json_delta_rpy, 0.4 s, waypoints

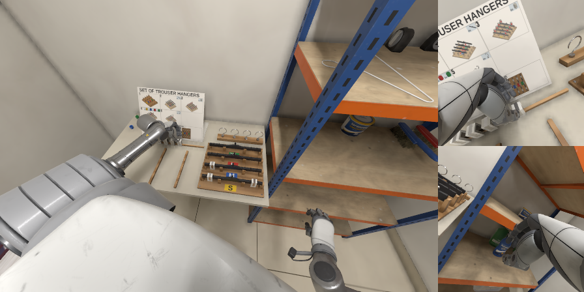R 447 -186 922, 49 5 -87, 87 7 49, 26, tips 15 30 134, 25 71 135, 6 72 136, -11 72 131. L 492 585 926, 10 -20 -98, -90 -43 0, 31, tips 15 -27 134, 25 -74 135, 7 -75 135, -11 -44 72. Base. Head 33 51. Camera 118 43 1593, 53 34 -78, 55 -84 0

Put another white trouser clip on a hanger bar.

{"right": {"position": {"x": -0.1, "y": -0.1, "z": 0.0}, "thumb": {"thumb_x": 0.2, "thumb_y": 0.5, "thumb_z": 0.0}}, "left": {"position": {"x": 1.3, "y": -2.5, "z": -30.9}, "rotation": {"roll": 0.0, "pitch": 0.1, "yaw": -0.5}, "thumb": {"thumb_x": -0.3, "thumb_y": 0.5, "thumb_z": 0.0}, "middle": {"middle_x": 0.0, "middle_y": 0.3, "middle_z": 0.0}, "ring": {"ring_x": 0.0, "ring_y": 0.0, "ring_z": -0.7}}}
